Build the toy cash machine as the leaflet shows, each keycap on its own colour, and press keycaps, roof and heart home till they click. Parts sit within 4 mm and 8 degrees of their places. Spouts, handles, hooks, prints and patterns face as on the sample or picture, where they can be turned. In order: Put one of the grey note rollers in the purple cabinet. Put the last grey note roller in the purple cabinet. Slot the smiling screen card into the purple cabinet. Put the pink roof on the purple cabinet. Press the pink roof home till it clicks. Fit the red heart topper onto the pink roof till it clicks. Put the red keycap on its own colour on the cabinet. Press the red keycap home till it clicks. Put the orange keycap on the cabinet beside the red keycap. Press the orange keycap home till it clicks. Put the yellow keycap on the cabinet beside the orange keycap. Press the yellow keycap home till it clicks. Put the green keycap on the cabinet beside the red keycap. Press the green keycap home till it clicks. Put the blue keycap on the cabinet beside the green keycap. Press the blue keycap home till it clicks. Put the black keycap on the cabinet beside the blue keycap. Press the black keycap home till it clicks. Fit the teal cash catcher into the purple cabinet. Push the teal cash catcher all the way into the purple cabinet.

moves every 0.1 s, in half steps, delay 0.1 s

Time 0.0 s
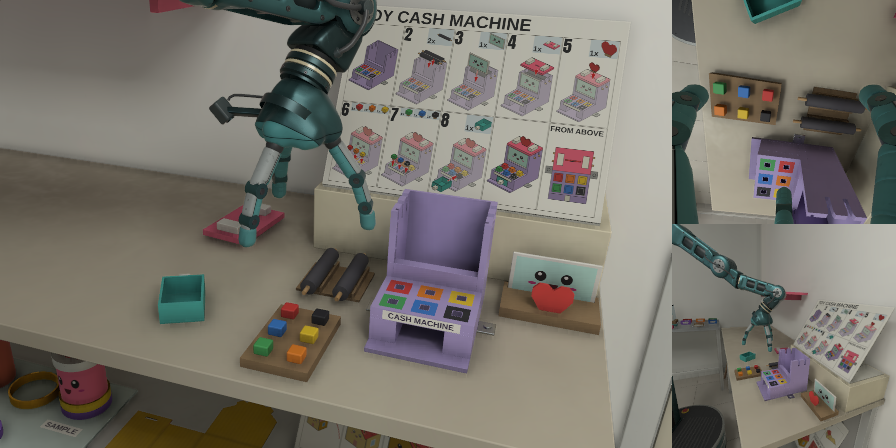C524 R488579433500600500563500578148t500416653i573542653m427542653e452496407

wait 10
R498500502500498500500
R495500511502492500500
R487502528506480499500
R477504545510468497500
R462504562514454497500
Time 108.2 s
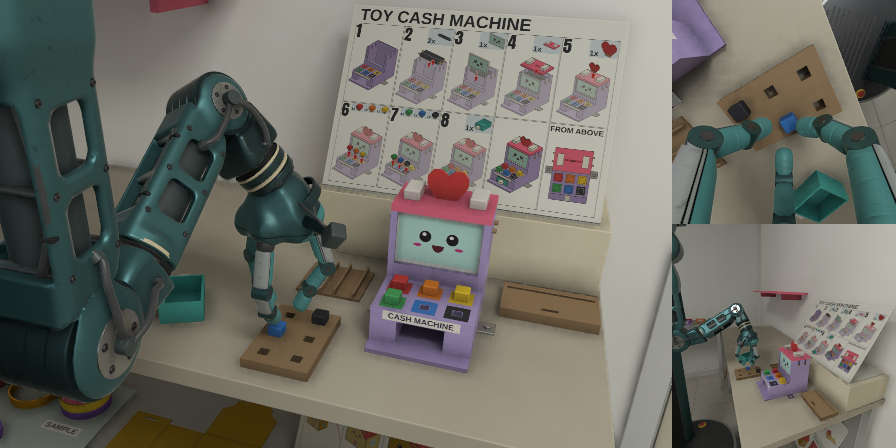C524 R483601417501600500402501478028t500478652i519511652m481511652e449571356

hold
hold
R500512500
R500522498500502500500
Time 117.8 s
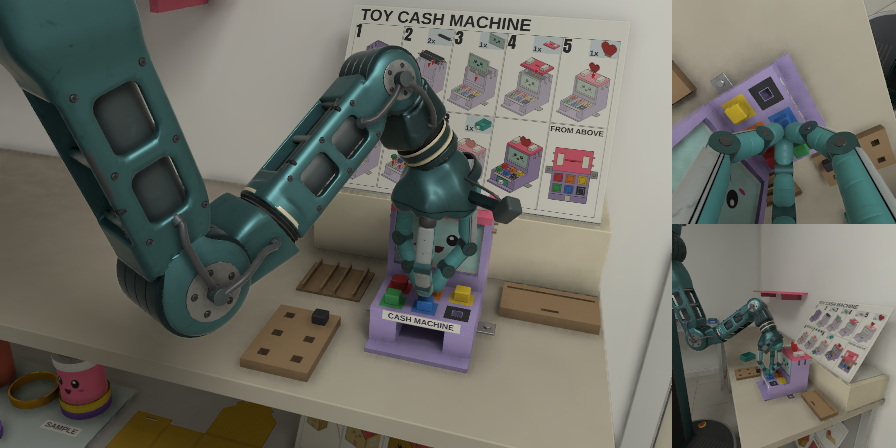C524 R526592417500600500402500479003t500490653i508505652m492505653e467567374

hold
R500494500e500494500
R500482500e500482500
R500468500e500466500
R500456500e502458502
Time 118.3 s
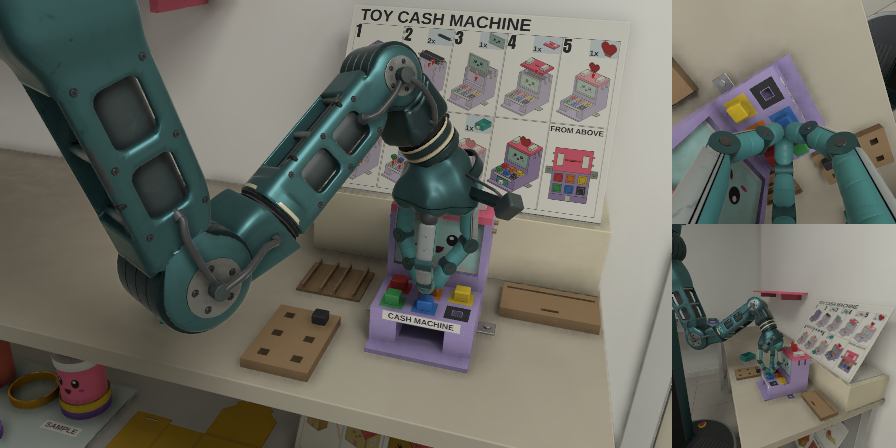C524 R526590417500600500402500479003t500490653i508505652m492505653e467565374

R500446500e504456504
R500448500e504456504
R500456500e502456502
R500460500e500458500
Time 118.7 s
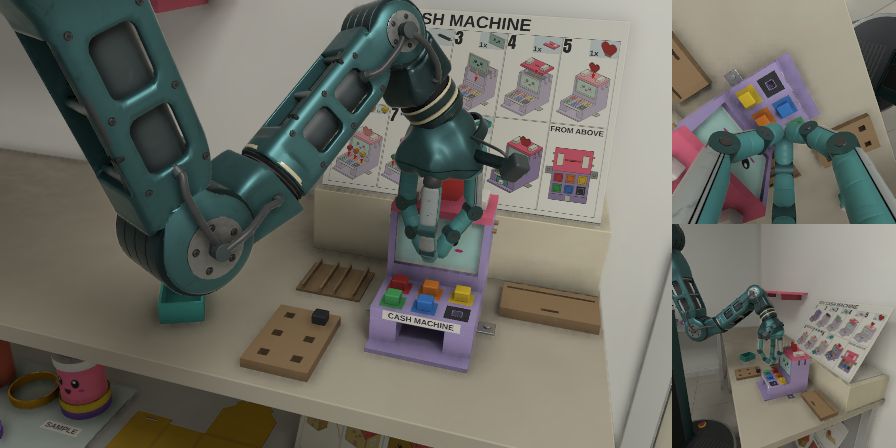C524 R526580417500600500402500479003t500490653i508505652m492505653e468556375

R500460500e500458500
R500458500e500458500
R500458500e500458500
R500460500e500458500
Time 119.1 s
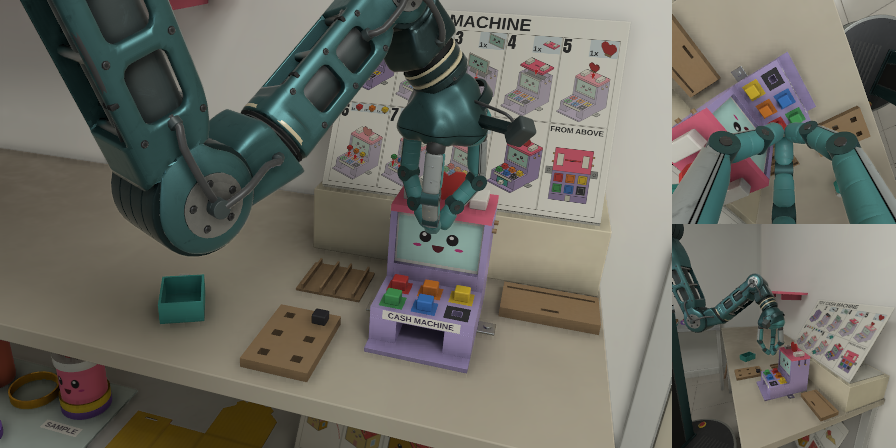C524 R526571417500600500402500479003t500490653i508505652m492505653e468547375

R500460500e500458500
R498460500e500458500
R498460500e500458500
R500460498e500458500
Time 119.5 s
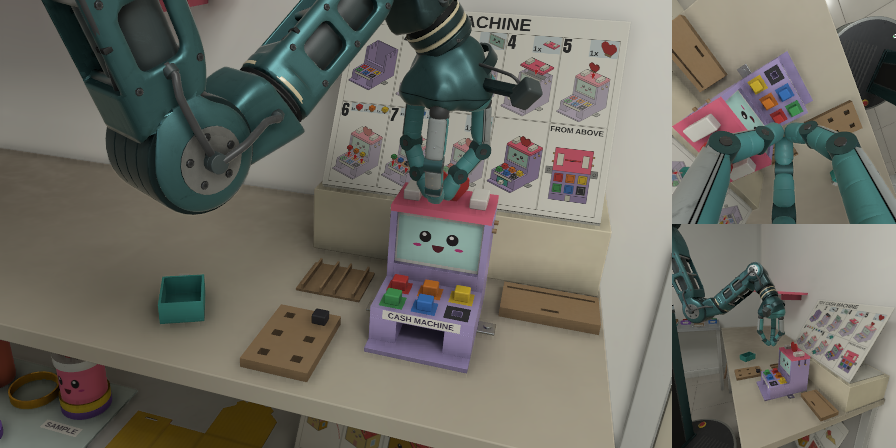C524 R526563417500600500402500479003t500490653i508505652m492505653e468538375

R500464500e498460498
R500476500e496464496
hold
hold
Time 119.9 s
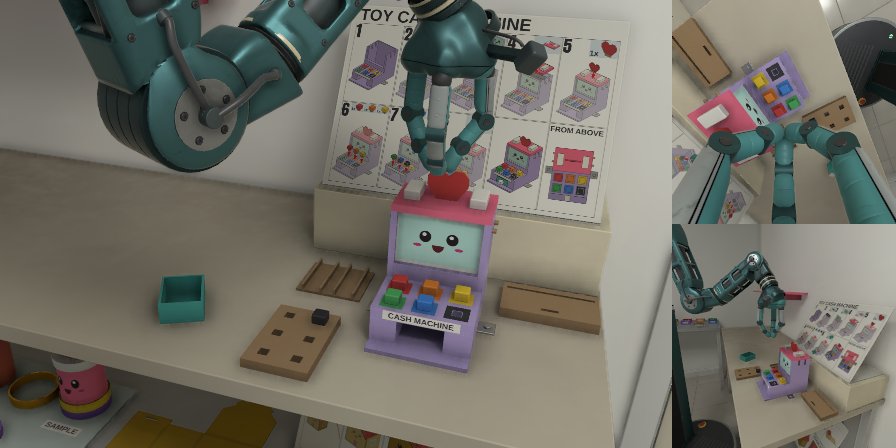C524 R526555417500600500402500479003t500490653i508505652m492505653e467530374

hold
hold
hold
R488516501t500497500i502501500m498501500
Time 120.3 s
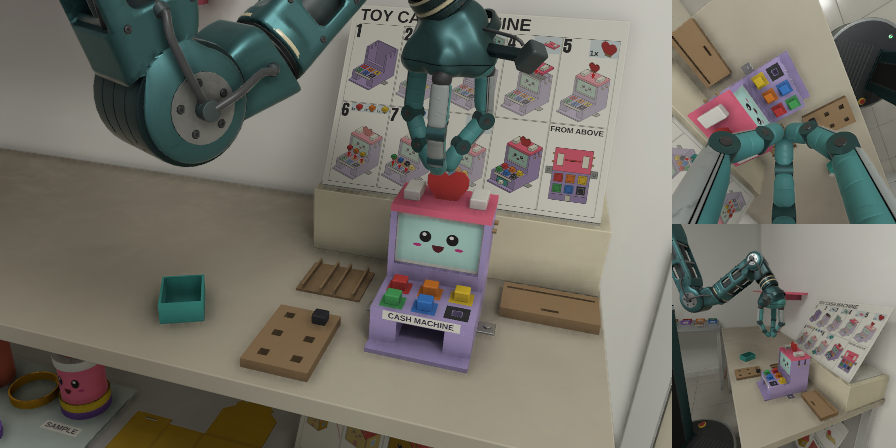C524 R526555417500600500402500479003t500490653i508505652m492505653e467530374

R474536505t500492500i507504500m493504500
R459560508t500488500i511506500m489506500
R449576511
R441586512
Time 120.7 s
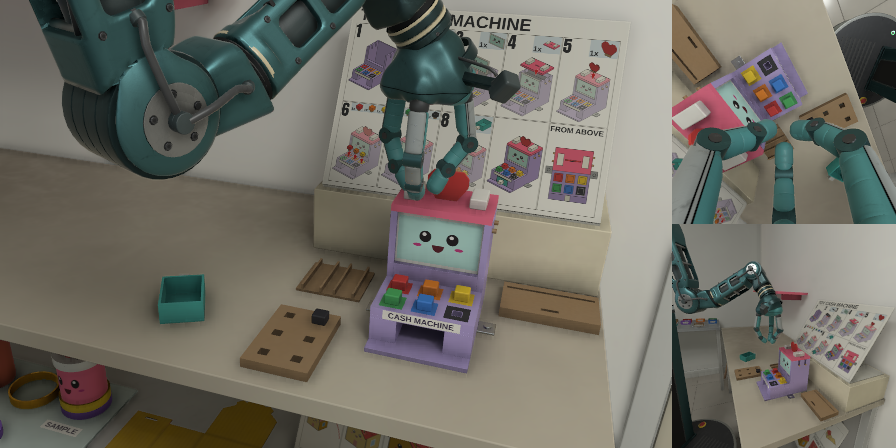C524 R520564418500600500402500479020t500481653i515509652m485509652e462531371

R439588512
R441590512
R441590512
R443588512
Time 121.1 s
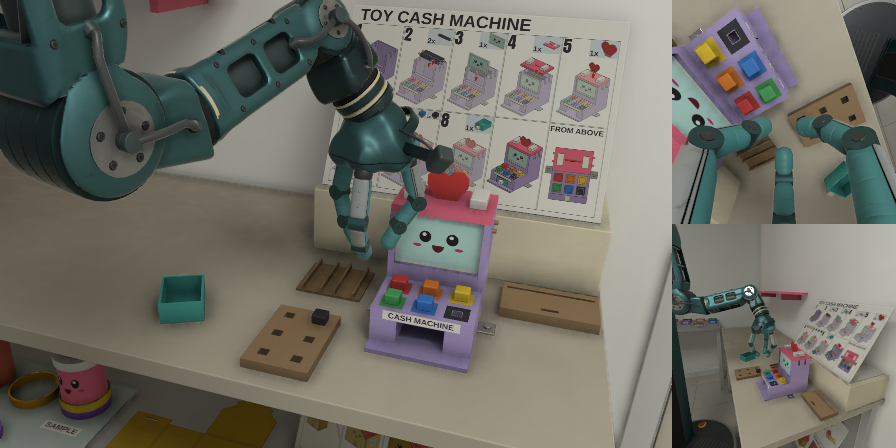C524 R507583421500600500402500479028t500478653i519511652m481511653e454533364

R445582512
R455566509
R469548507
R484526504
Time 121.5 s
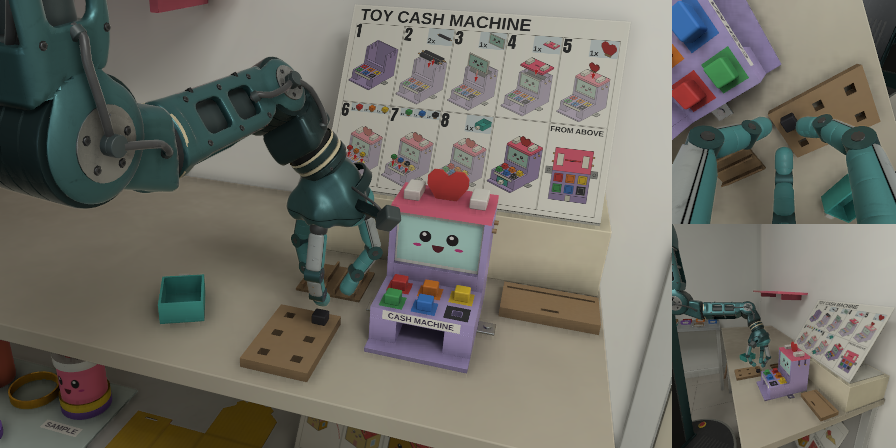C524 R497599423500600500402500479028t500478653i519511652m481511653e451533361

hold
hold
R500498500
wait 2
R500510500
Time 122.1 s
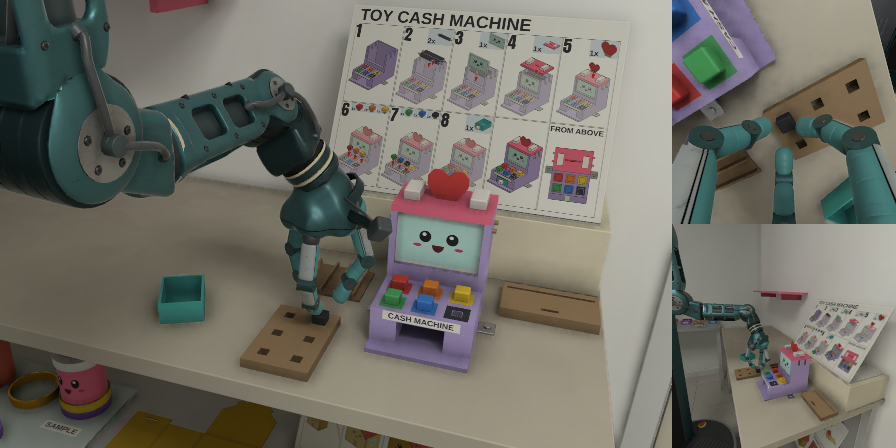C524 R495601424500600500402500479028t500478653i519511652m481511653e451533361

R500520500498498502500
R500526500
R500524500500500500500
R500514500
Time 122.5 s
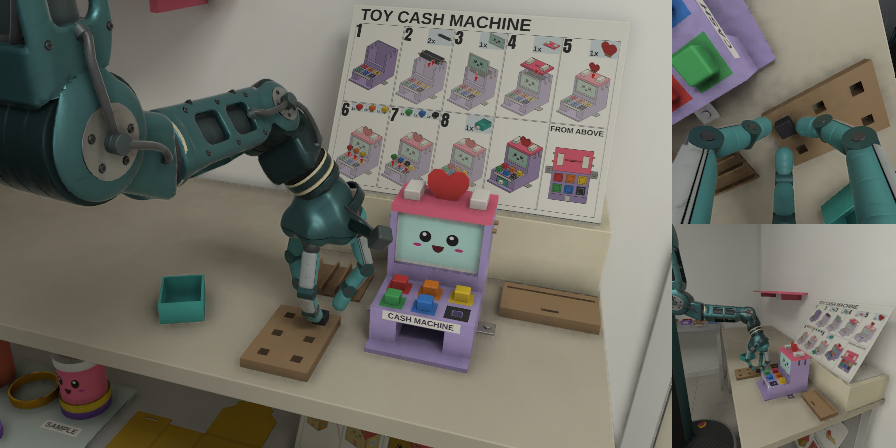C524 R495605424499600499403499478028t500478653i519511652m481511653e451533362

R500504500
hold
Rt500503500i498499500m503498500
Rt500506500i496498500m505497500
